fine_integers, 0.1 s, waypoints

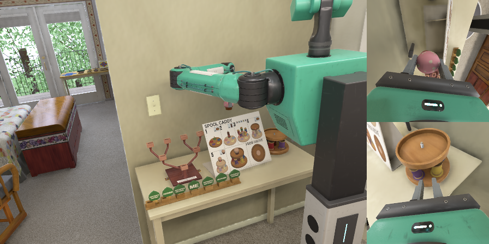R 510 -242 73, 41 72 -56, 87 -49 1, 22. L 597 143 334, -13 1 -99, -99 8 13, 55. Base. Camera -795 675 849, 91 -16 -38, -21 -97 -9
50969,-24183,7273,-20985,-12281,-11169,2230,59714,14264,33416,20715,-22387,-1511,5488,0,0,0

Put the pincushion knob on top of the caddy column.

51003,-24277,7294,-20979,-12274,-11169,2230,60044,6840,33718,23263,-19599,-1339,4512,-24,33,1
